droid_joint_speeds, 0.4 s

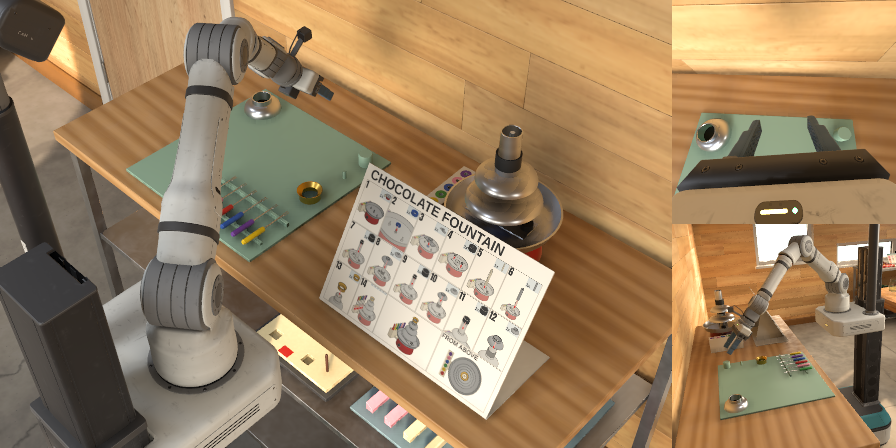R joints -36 49 81 -59 22 -102, 724 390 163, 67 8 -74, 13 -99 1, 66. Torso joints 532. Base. Camera -453 -906 1384, 50 53 -68, 71 -71 -3

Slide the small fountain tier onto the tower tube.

[-0.23, 0.49, -0.76, 0.70, 0.01, -0.90, 0.40, 0.000, 0.000, 0.000, 0.000]
